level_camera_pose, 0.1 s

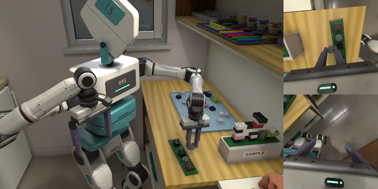R -187 512 627, 0 100 0, -64 0 -77, 128. L 235 706 827, 0 100 1, -98 0 -18, 29. Base. Camera 775, -1 45 89, 100 2 0
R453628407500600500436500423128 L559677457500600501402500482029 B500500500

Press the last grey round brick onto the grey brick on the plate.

L552677448500600500402500480020
